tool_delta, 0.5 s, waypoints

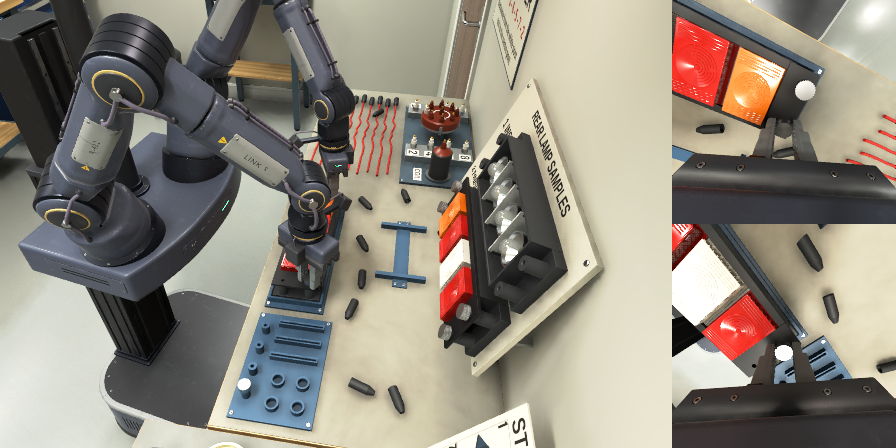R -38 699 614, 0 100 0, 76 0 -64, 21. L 7 701 898, 0 100 0, -19 0 98, 21. Base. Camera 773, 1 67 74, 100 -2 0

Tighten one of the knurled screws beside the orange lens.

R501501504499500627479 L500500501500500627479 B500500500
